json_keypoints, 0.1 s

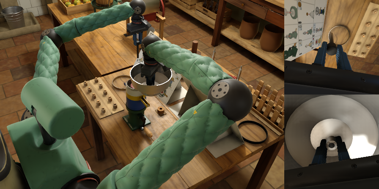R 573 156 319, 0 0 -100, -87 -49 0, 23. L 732 515 321, -1 0 -100, -100 6 1, 22. Base. Camera -11 -659 1112, 42 64 -65, 84 -55 0
{"right": {"points": [573.2, 155.9, 438.8, 591.8, 166.1, 318.8, 554.4, 145.0, 318.8]}, "left": {"points": [732.6, 515.7, 441.2, 710.9, 516.7, 321.3, 753.1, 514.3, 321.1]}, "base": [0.0, 0.0, 0.000]}

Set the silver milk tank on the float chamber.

{"right": {"points": [563.5, 207.0, 443.4, 572.3, 212.2, 323.4, 554.9, 202.3, 323.4]}, "left": {"points": [732.5, 515.3, 441.2, 722.0, 515.9, 321.3, 742.1, 514.7, 321.2]}, "base": [0.0, -0.2, 0.000]}
